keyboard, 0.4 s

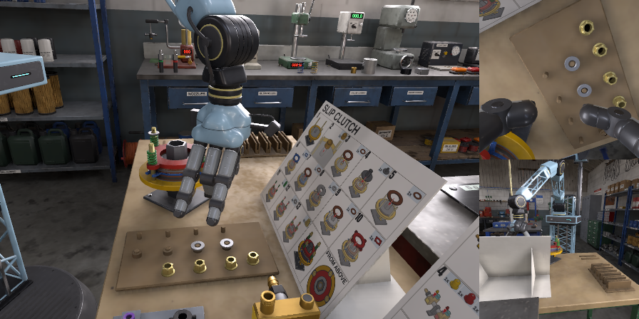R -22 331 593, -1 100 1, -31 1 -95, 42, tips 0 -34 158, 30 123 158, 0 31 160, -30 123 159. Base. Camera 1308, 2 41 91, 100 -4 0

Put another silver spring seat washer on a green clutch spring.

> d9 f56 s22 e1 ring 0 1 -1
